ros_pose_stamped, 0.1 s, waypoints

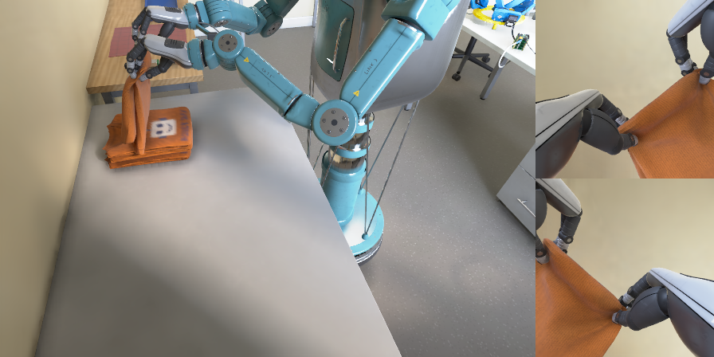R 630 -75 268, 74 11 -67, 67 3 74, 1, tips 15 36 125, 22 53 127, 5 52 126. L 635 78 268, 73 -15 -67, -66 9 -74, 3, tips 15 -34 125, 21 -52 126, 4 -52 126. Base. Camera 525 844 652, -18 -68 -72, -97 25 0
right_pose: {position: {x: 0.6301, y: -0.0746, z: 0.2678}, orientation: {x: 0.619, y: 0.671, z: 0.317, w: 0.256}}
right_gripper: {position: 0.0014}
right_thumb: {thumb_x: 0.0152, thumb_y: 0.0362, thumb_z: 0.1252}
right_index: {index_x: 0.0216, index_y: 0.0534, index_z: 0.1266}
right_middle: {middle_x: 0.0049, middle_y: 0.0517, middle_z: 0.1255}
left_pose: {position: {x: 0.6353, y: 0.0780, z: 0.2677}, orientation: {x: -0.594, y: 0.695, z: -0.322, w: 0.248}}
left_gripper: {position: 0.0030}
left_thumb: {thumb_x: 0.0153, thumb_y: -0.0342, thumb_z: 0.1247}
left_index: {index_x: 0.0211, index_y: -0.0523, index_z: 0.1262}
left_middle: {middle_x: 0.0036, middle_y: -0.0522, middle_z: 0.1257}
base: {forward: 0.0000, left: 0.0000, turn_left: 0.000}

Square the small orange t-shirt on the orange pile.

right_pose: {position: {x: 0.6661, y: -0.0775, z: 0.2910}, orientation: {x: 0.616, y: 0.665, z: 0.325, w: 0.269}}
right_gripper: {position: 0.0000}
right_thumb: {thumb_x: 0.0180, thumb_y: 0.0640, thumb_z: 0.1134}
right_index: {index_x: 0.0193, index_y: 0.0335, index_z: 0.1175}
right_middle: {middle_x: 0.0051, middle_y: 0.0437, middle_z: 0.1216}
left_pose: {position: {x: 0.6715, y: 0.0758, z: 0.2918}, orientation: {x: -0.599, y: 0.694, z: -0.316, w: 0.242}}
left_gripper: {position: 0.0000}
left_thumb: {thumb_x: 0.0182, thumb_y: -0.0603, thumb_z: 0.1142}
left_index: {index_x: 0.0188, index_y: -0.0325, index_z: 0.1170}
left_middle: {middle_x: 0.0049, middle_y: -0.0432, middle_z: 0.1205}
base: {forward: -0.0004, left: -0.0004, turn_left: -0.001}
